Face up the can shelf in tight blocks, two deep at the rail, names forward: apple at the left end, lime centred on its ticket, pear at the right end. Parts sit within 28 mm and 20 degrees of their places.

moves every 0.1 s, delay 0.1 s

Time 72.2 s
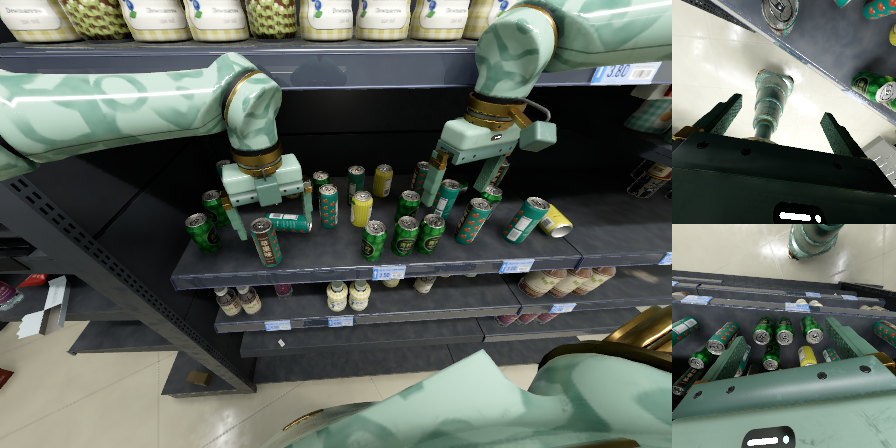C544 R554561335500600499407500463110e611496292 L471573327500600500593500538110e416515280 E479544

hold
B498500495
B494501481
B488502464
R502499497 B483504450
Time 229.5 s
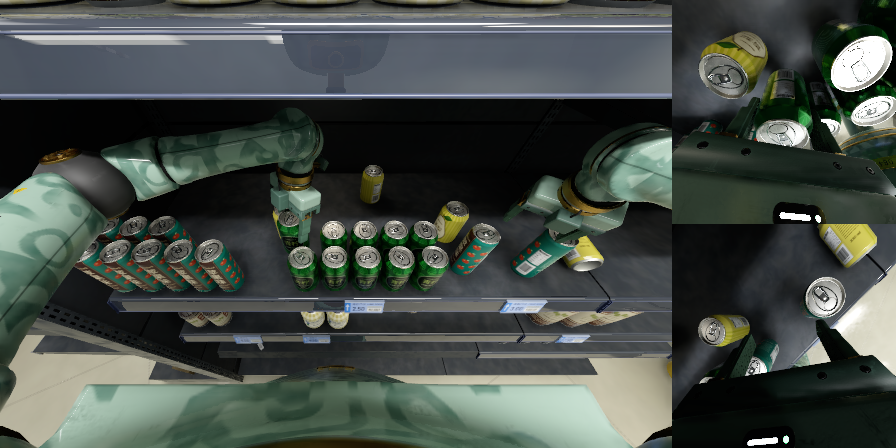C550 R611590325525593528577499436085e638539249 L478603333485598485571500430065e421548308 E500550

R533500496502508497500 L504520501e507519498
R517499497 L500513500
hold
hold
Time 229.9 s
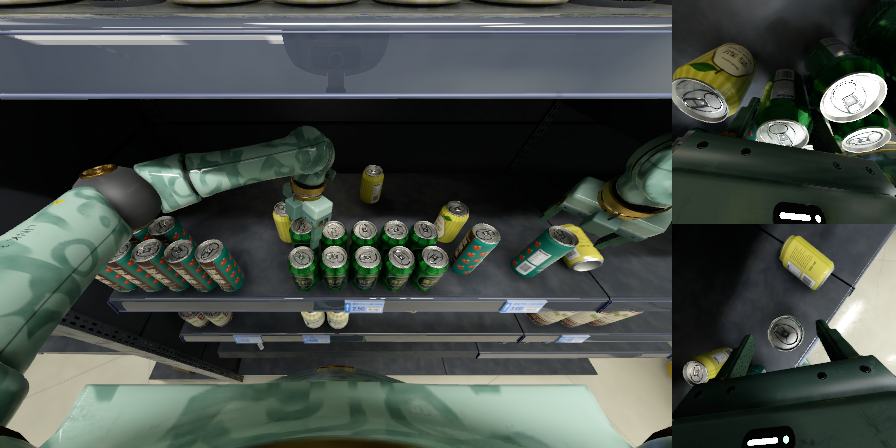C550 R621590324529592528572499431085e639537245 L479609333485598485572500431065e423554308 E500550

L500499499
hold
hold
R499517500 L500504499
R499533500 L501509498
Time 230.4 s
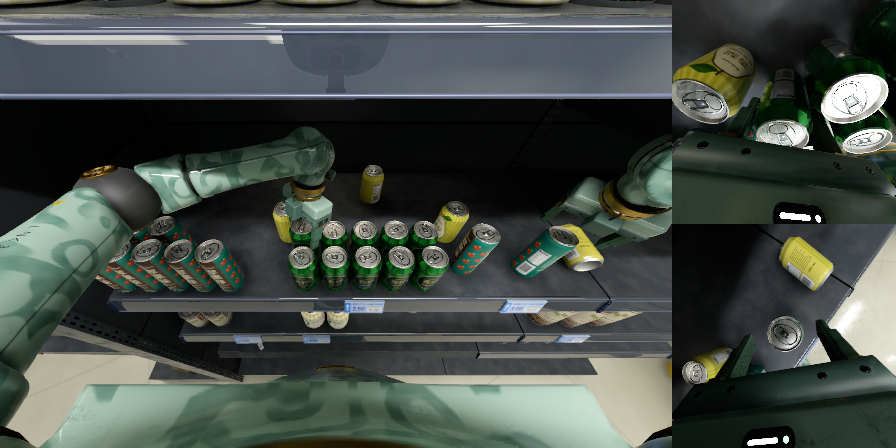C550 R620591324529591528572499431085e639537245 L479609333485598485572500431065e423554307 E500550

R500533500 L502508498
R500525499 L502504499
R500516499 L501501499
R500509499500500501460 L500501499500500500514
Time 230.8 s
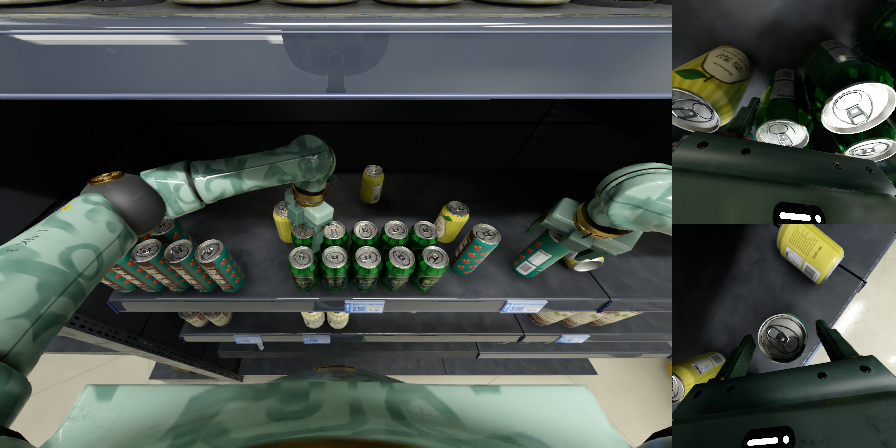C550 R620605324529592528572498431085e638540246 L480613332485598485572500431065e424556307 E500550

R499503499500500500460
R499500499500500500460
R500500500500500500460
R500498500500500500490 L500497500
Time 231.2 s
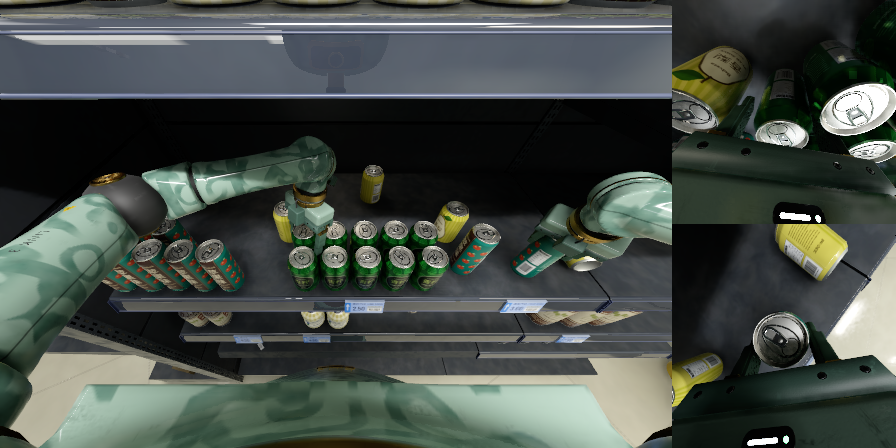C550 R620606324529592528572498431057e639540247 L480613333485598485572500431079e424556307 E500550

R497490503500500500490 L500483499
R493482509501500500490 L499468499
R484484521 L497457501
R475491533500500500500 L494454503501498499500
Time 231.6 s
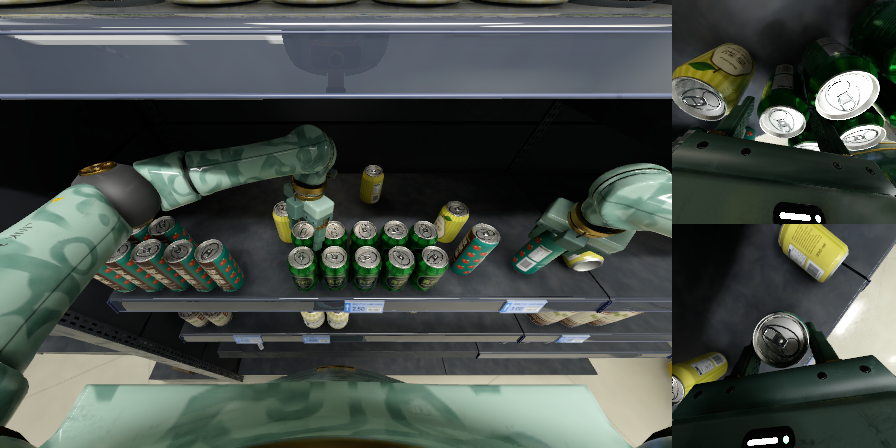C550 R618602327529592528572499431057e637542252 L480603333485598485572500431079e422547309 E500550

R468495544 L488463509502496498500e487478499
R464498550 L480475516503493496500
R462499551 L471486524507487494500
R461498548 L466494528510484492500
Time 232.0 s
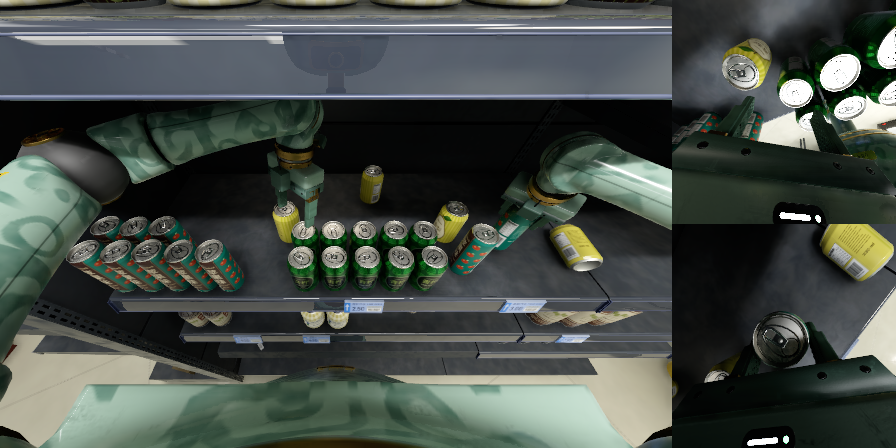C550 R604601347529592527572498431057e627551275 L473589338491599489578500437079e413541307 E500550

R463497542 L468499523509487494500
R465497536501498500500 L475500517506491496500
R466498528501494500500 L488499509
R464498520501489500500 L498499502501499500500
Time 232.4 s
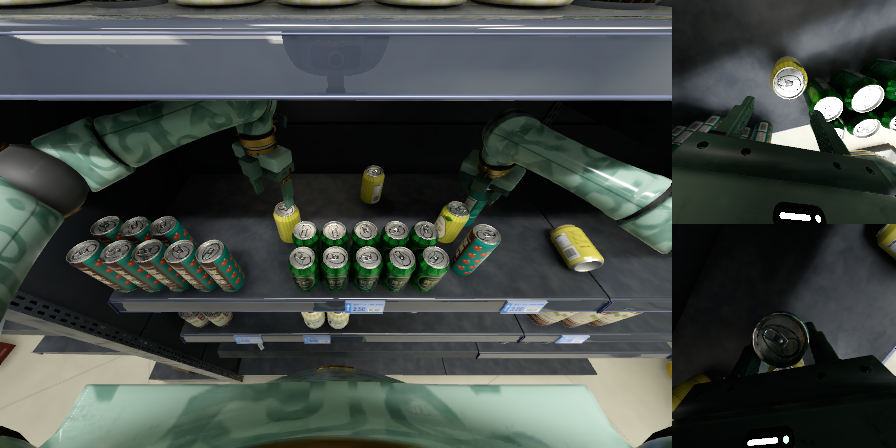C550 R588600365529592528574498432057e613555291 L461588347501600500588499452079e405543303 E500550

R461499511501484500500
R457498504501481500500
R451498499501476500500 L499500498
R447498497500472500500
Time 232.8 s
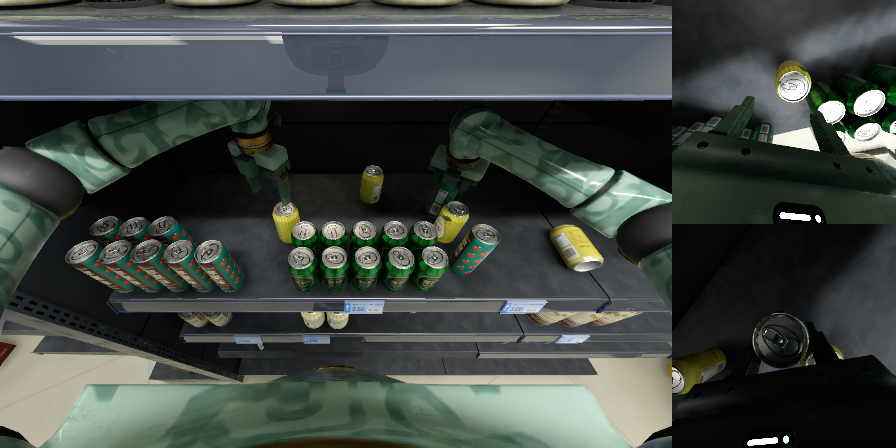C550 R569600369520591535589498454057e605557296 L461588348500600500588500452079e404543303 E500550

R446499495500469500500
R447499494500467501500
R447499493500467501500
R447498493500467500500
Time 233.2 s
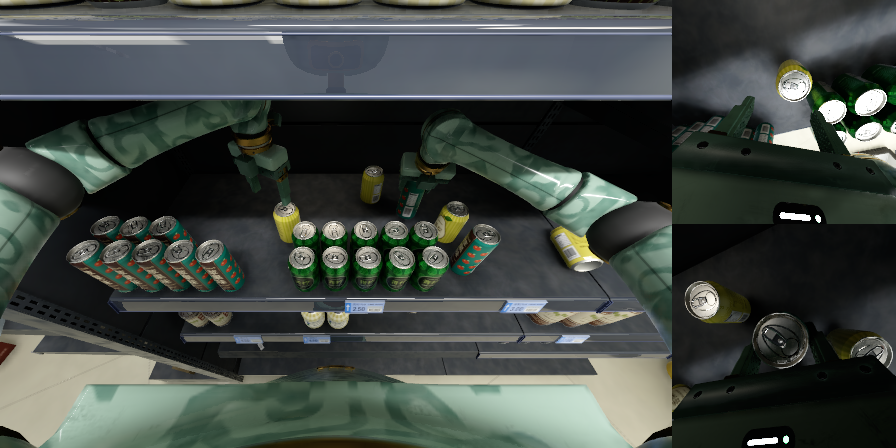C550 R546601367501592540600499500057e599560299 L461588347500600500588500452079e405543303 E500550

R446498492500467500500
R446498491500467501500
R445498491500469501500
R444498491501471500500
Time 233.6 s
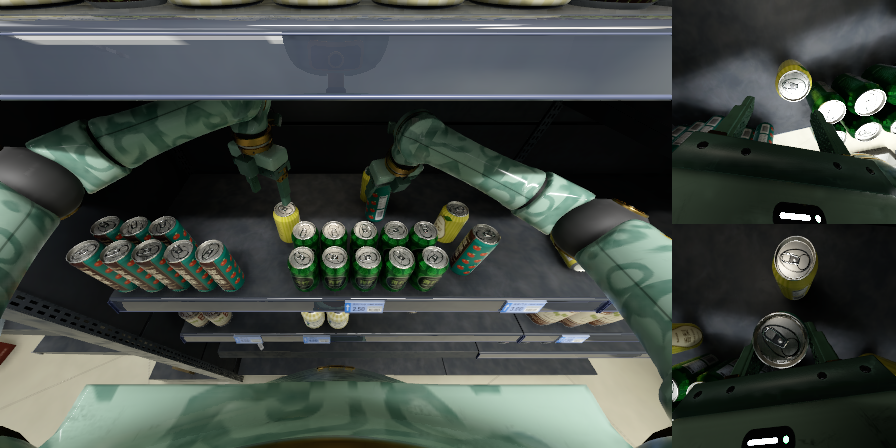C550 R521601364481592534587500549057e588562304 L461588347500600500588500452079e405543303 E500550

R446498490501475500500
R451499491500480500500
R465502493500488500500
R480504496500494501500
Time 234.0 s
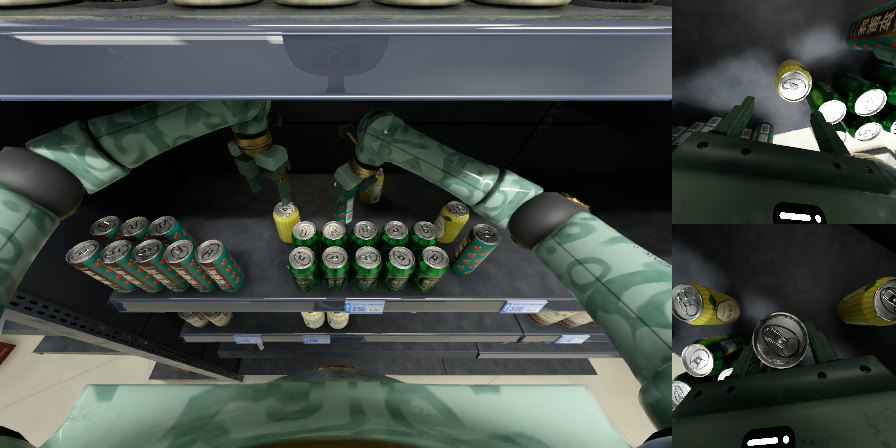C550 R499601360471592526565499576057e575563308 L461588347500600500588500452079e405543303 E500550

R493502498
R500499499
hold
R500499499
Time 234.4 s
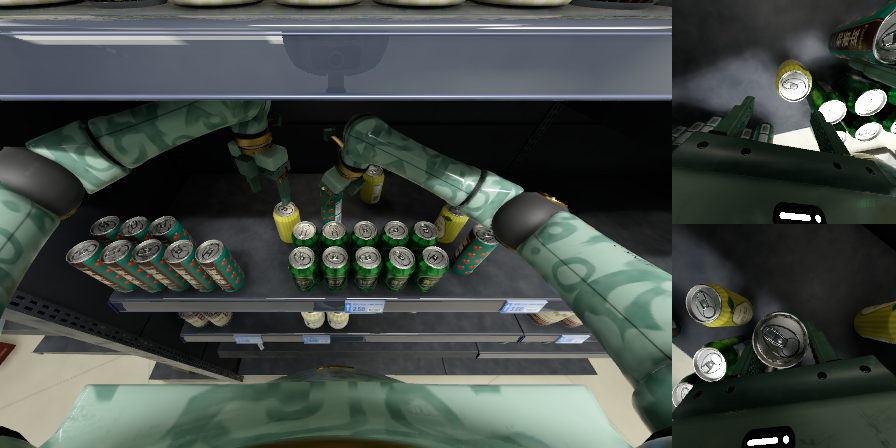C550 R495602359469592525562500578057e573563308 L461588347500600500588500452079e405543303 E500550

hold
hold
R501504499
R501508499
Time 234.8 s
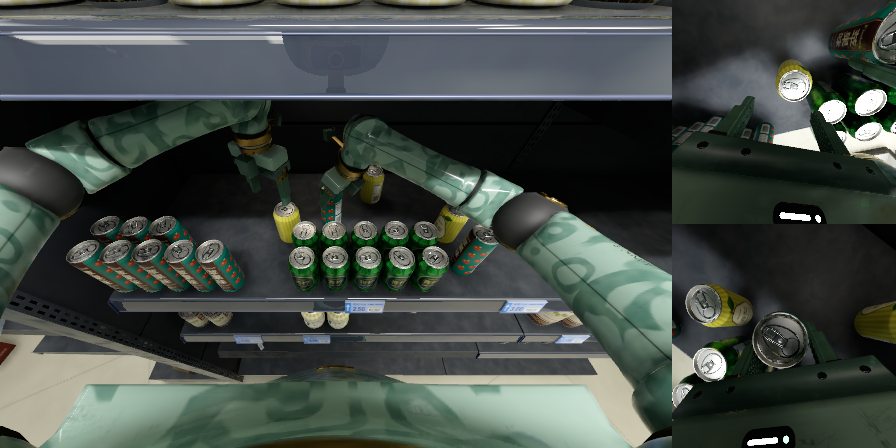C550 R495603359469592525563500578057e573564307 L461588347500600500588500452079e405543303 E500550

R500508499
R500504499
R500501499
R500501499501500500514
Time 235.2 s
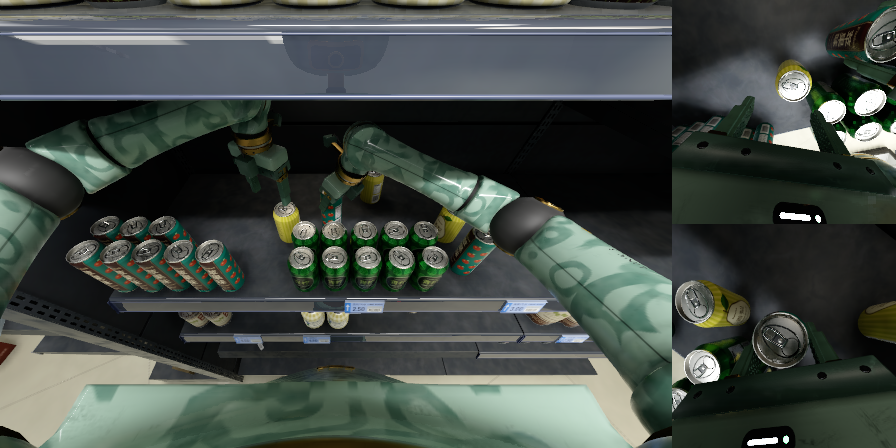C550 R495606359469592525563500578057e573565307 L461588347500600500588500452079e405543303 E500550

hold
hold
hold
R500497499
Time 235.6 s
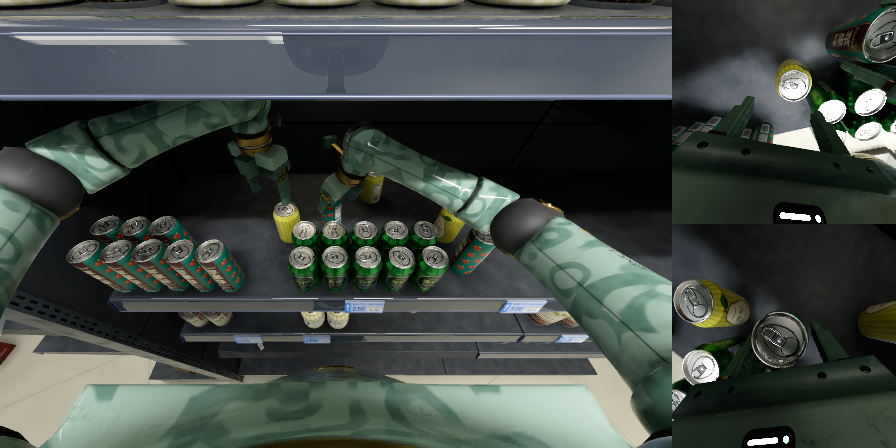C550 R495606359469592526563499578071e573566307 L461588348500600500588500452079e405543303 E500550

R501483499
R503468499
R509464498499501499500
R519467497498502498500 L503499500
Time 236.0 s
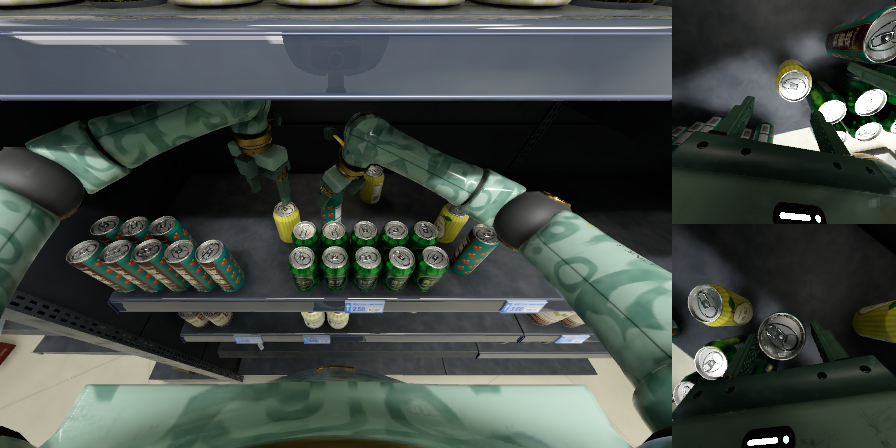C550 R496597359469592526563499578071e575559309 L461588347500600500588500452079e405543303 E500550

R534478495497505497500 L518499505500505500500
R548489493496508496500 L534499510500512500504
R559497492493511494500 L548499515500520500500
R565500490491513492514 L555499517501526500500e555508514
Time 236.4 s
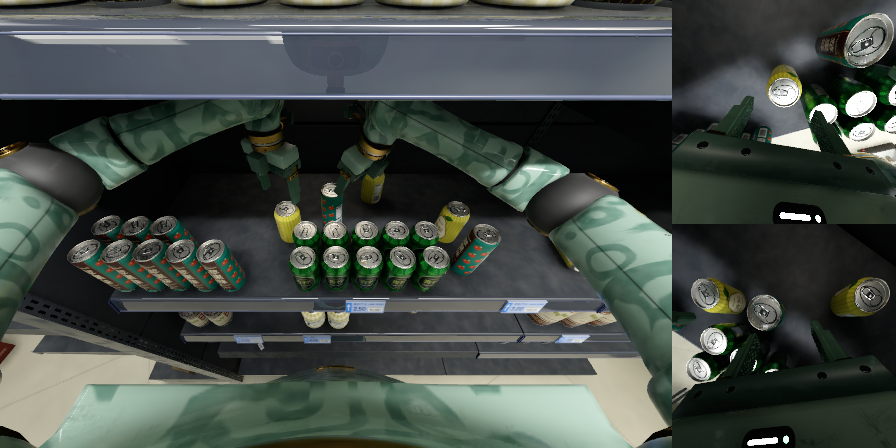C550 R513589357477594524570499571071e589553307 L471588351500600500581500441083e418544308 E500550

R566501489490515492500 L553500516501526500500
R564501489489516492511 L547500514501523500500
R563501488489515493500 L533503510501515500500
R564501488489514494500 L519506506501507500500
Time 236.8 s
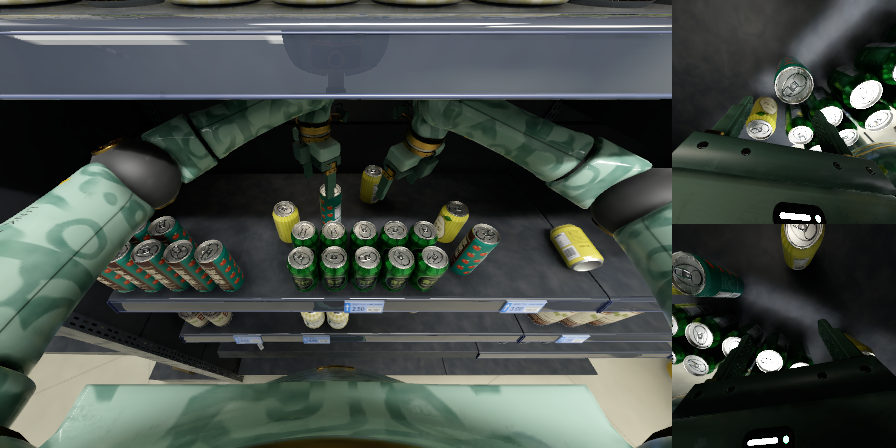C550 R541589353492599513584500554090e603547300 L493588358500600499555500416083e440545311 E500550

R564501489491512495500 L508505502
R564504489492510496500
R563508490494507497500
R562512491497504498500
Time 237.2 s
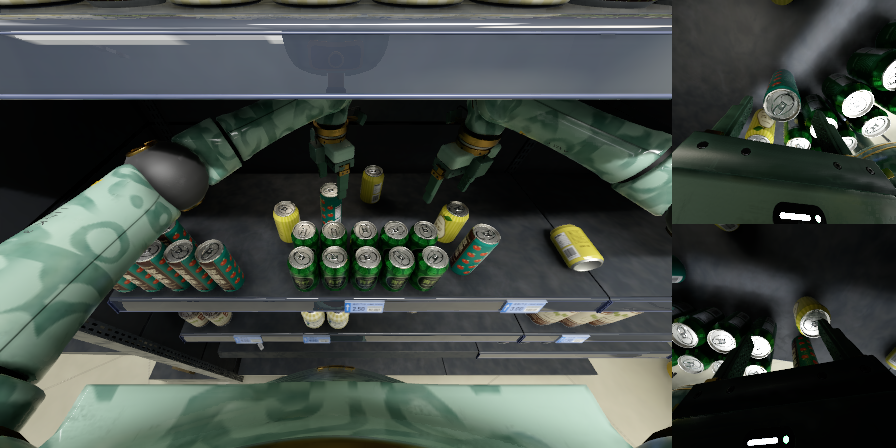C550 R570590349499600501592500539090e616544290 L496590359500600500552500415083e443546311 E500550

R561516491499504497500
R561517492499506496500
R562512493499511494500
R562506493499516492500
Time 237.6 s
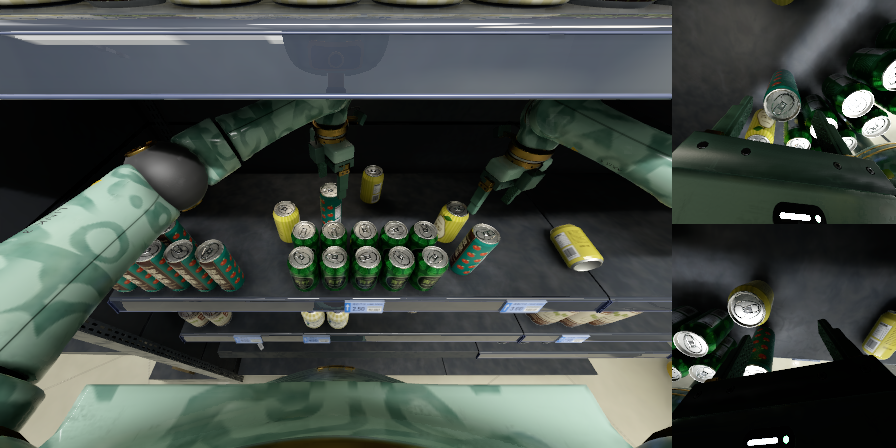C550 R597597346504600498595497531090e625546279 L496590359500600500552500415083e443546311 E500550

R561506492499519491500
R561509491498520490500
R561512491497519490500
R561513492497518491500
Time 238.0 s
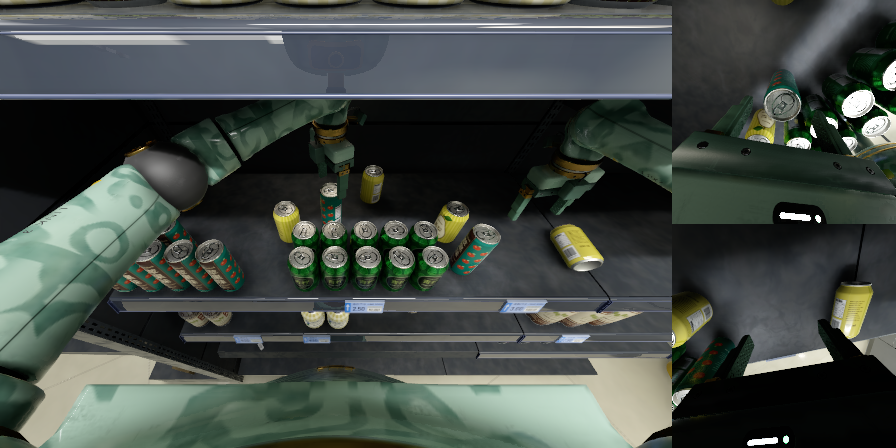C550 R625601343516598493599484503090e628546275 L496590359500600500552500415083e443546311 E500550

R560513492498513493500
R557512493499508496500
R546509494
R533507496
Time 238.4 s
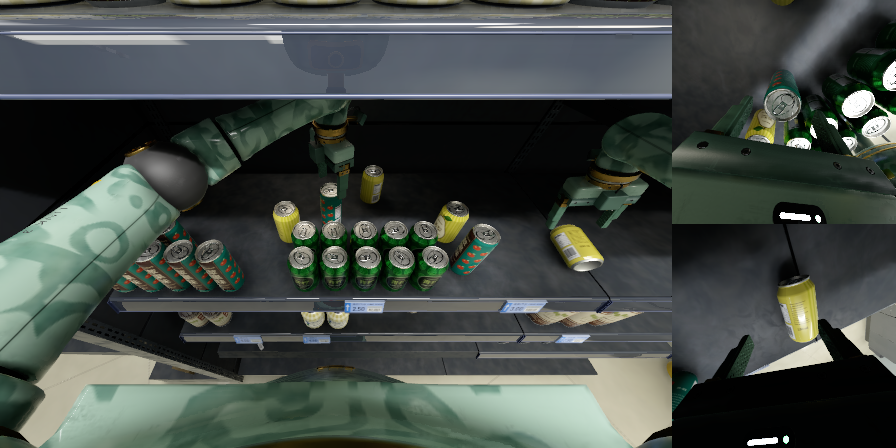C550 R651606339522597486596476487090e627548275 L496590359500600500552500415083e443546311 E500550

R517503498500500498500
hold
hold
hold
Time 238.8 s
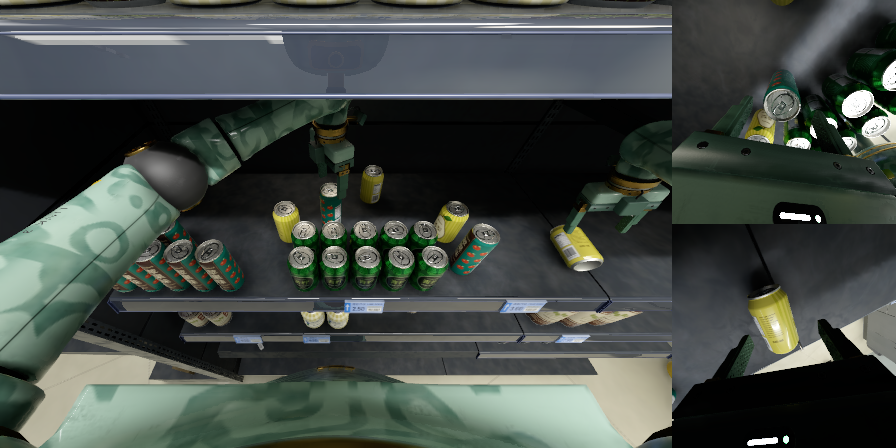C550 R657607339523596486596475487090e627548276 L496590359500600500552500415083e443546311 E500550

hold
hold
R501503503500497500500
R501509505500495501500 L500502500500501500500
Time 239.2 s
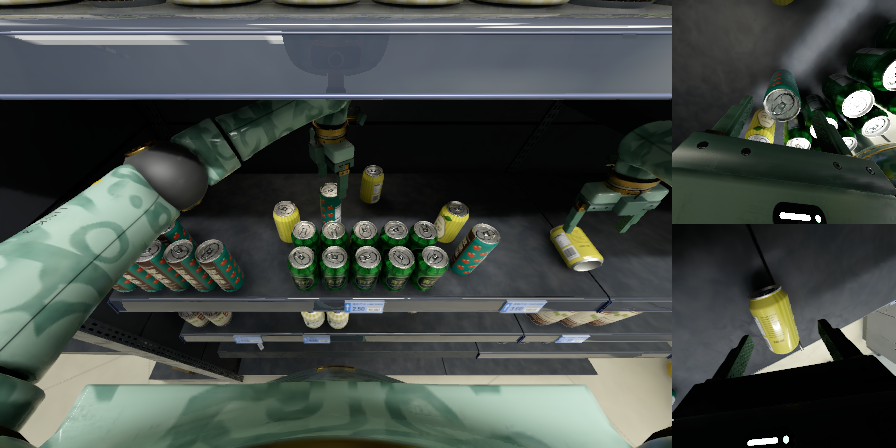C550 R657608339524596486596475488090e626549277 L496590359500600500552500415083e443546311 E500550

R500520504500496501500 L498516500500505500500
R500529501 L497529500500508500500
R499530500e495508503 L498530500500506499500
R500525500 L500524500
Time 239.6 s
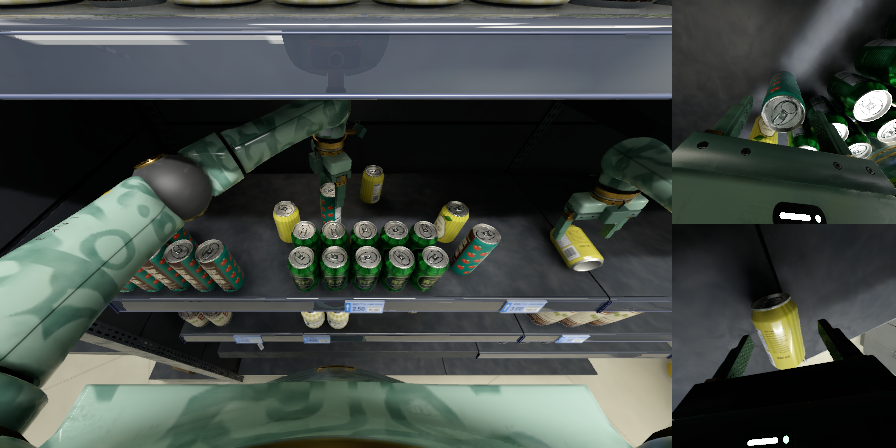C550 R657619340523596487597476492090e624552279 L495600359500600500545500410083e443553310 E500550

R500516500 L500515499
R499510499501500499460 L499508499500500500460
R499505499501500500460 L499503499500500500460
R500501499500500500460 L500501499500500500460
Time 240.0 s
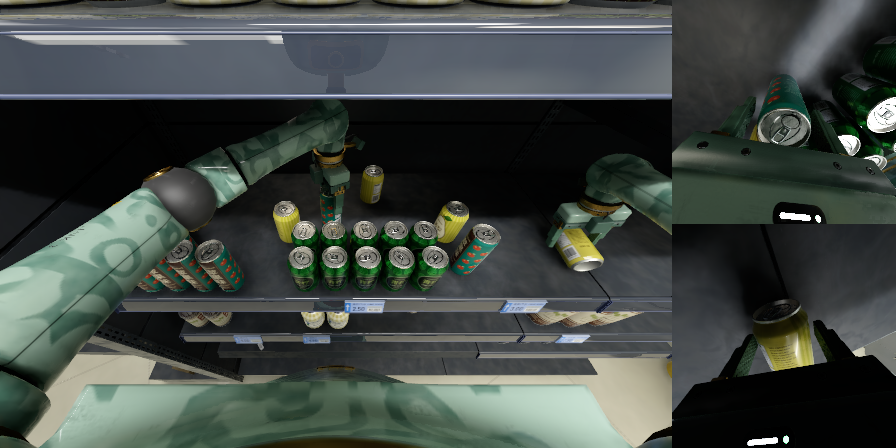C550 R657625340524596488597475492065e623554280 L495605359500600500544500410057e443555309 E500550

R500500499500500500490 L500500500500500500490
R499498500500500500490 L500499500500500500490
R498485502502500500490 L496491501500499500490
R495471506505500500500 L491483503501497500500
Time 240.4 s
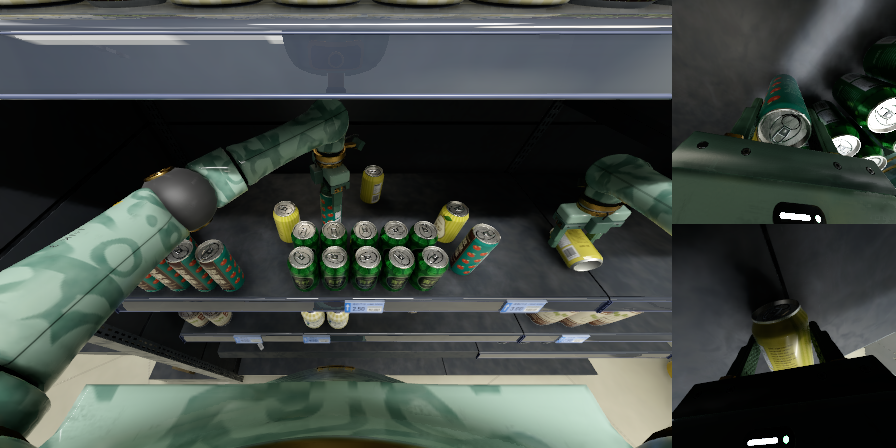C550 R657621341524597490596475491065e623553278 L494603360500600500545500411057e442554309 E500550

R489467512511500500500 L479484506501492500500
R483470519520500501500 L467490510500487500500
R481475522528500500500 L459495513500481500500
R482479522534501499500 L457497514500476500500
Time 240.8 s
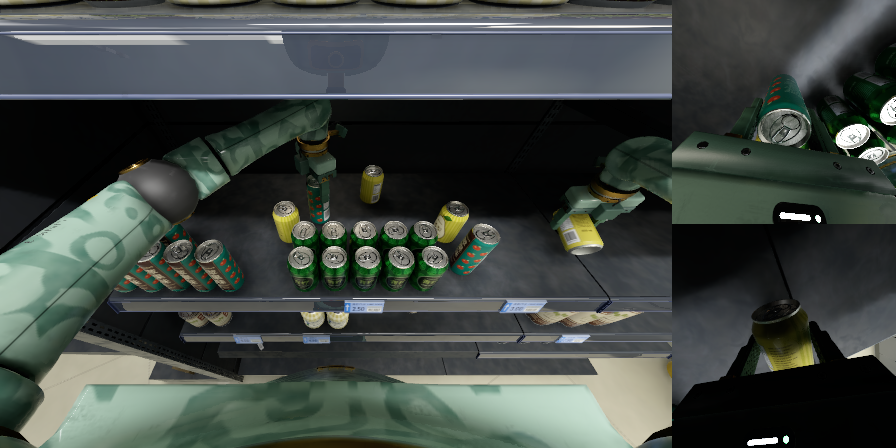C550 R651611349524596517597479485065e631549268 L482600364500600500561500421057e434552310 E500550

R484481520537502498500 L461498511500476500500
R486483516537502497500 L466498507500478500500
R488487512533502496500 L471498502500480500500
R489490509530502496500 L475498499500482500500
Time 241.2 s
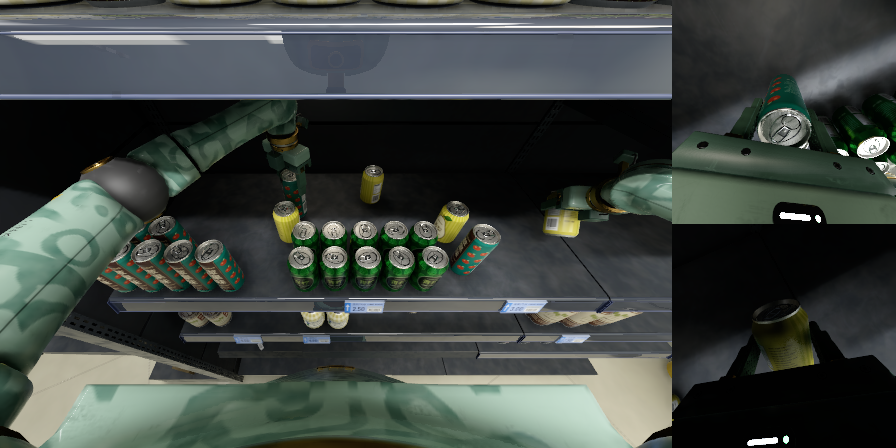C550 R644604357529569566595488471065e637545253 L465599368500600500587500450057e424551309 E500550

R489492509528502496500 L477499497500484501500
R490494508526503495500 L479499494500484501500
R490496507526503495500 L481498491500484500500
R491498506526504494500 L480498488500483499500
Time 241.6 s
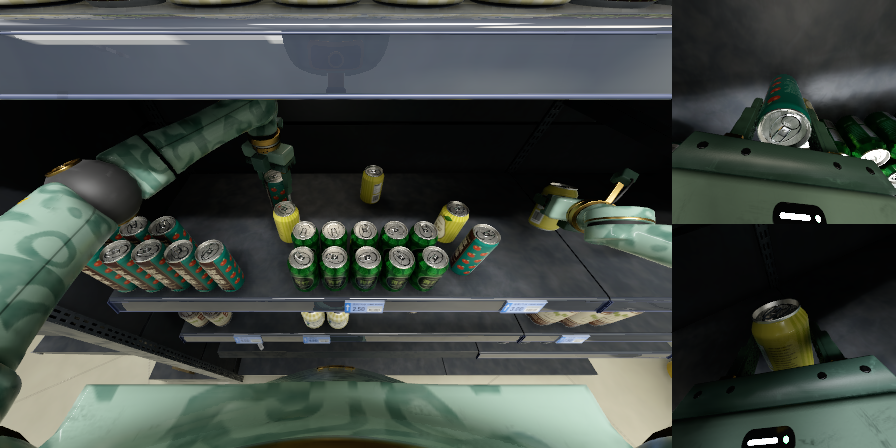C550 R640602361536535586593495463065e637549250 L456599364500600501596500473057e415550306 E500550

R490501506525504494500 L477499483500480500500
R491507505521503495500 L474499478499475500500
R494516502512502497500 L471498474499472500500
R497516500505501499500e493515508 L469498471500470500500
